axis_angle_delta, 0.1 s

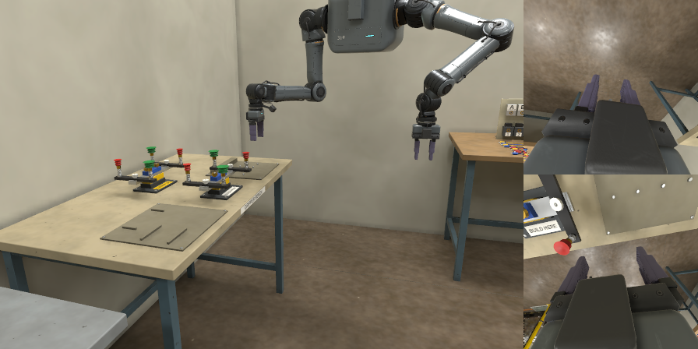R 372 -362 204, 0 0 -100, -97 -26 0, 89. L 301 371 173, 0 0 -100, 30 -96 0, 41. Base. Camera 1864 683 544, -79 -54 -28, -56 83 -3

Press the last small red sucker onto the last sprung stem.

right position: -2.8 -0.4 0.1; rotation: -0.01 0.99 -0.11 0.3; gripper: 9.4
left position: 0.0 0.0 0.0
base: 0.0 0.0 0.0
